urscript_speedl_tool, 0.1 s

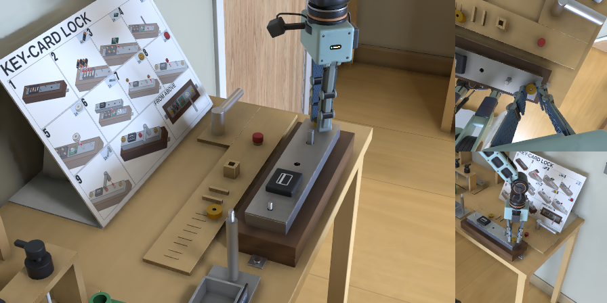R 149 580 956, 0 100 0, -19 0 98, 24. Base. Camera 668, -2 56 83, 100 3 0

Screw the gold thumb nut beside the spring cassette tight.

speedl(in_tool([0.000, 0.000, 0.000, 0.00, -0.01, 2.05]), a=5)
rq_move(228)
set_base([0.000, 0.000, 0.00])
